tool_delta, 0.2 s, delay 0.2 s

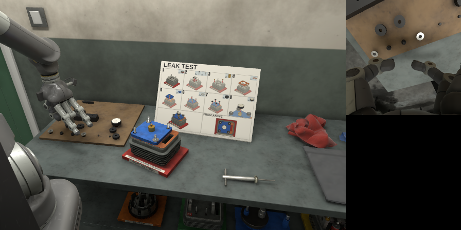R -438 529 827, 1 100 0, 84 -1 -54, 33, tips 0 -30 158, 30 124 157, 0 27 160, -30 124 157. Base. Camera 622, 0 52 86, 100 0 0

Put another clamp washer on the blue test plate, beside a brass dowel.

R484418531501500510499t500500500m500500500r500499500 B500500500
